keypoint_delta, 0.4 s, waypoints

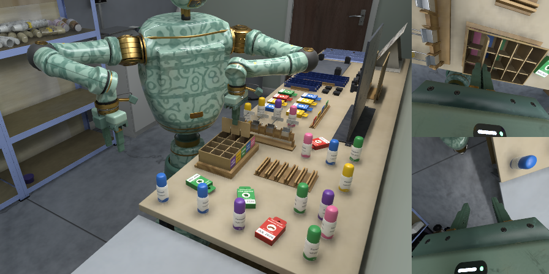R -298 510 898, 1 100 1, 79 0 -61, 51. L 109 560 1160, 1 100 1, -52 1 -85, 2. Base. Camera 697, -1 48 88, 100 2 0

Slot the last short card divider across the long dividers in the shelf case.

R500500500 L500530500503501504498501496 B500500500
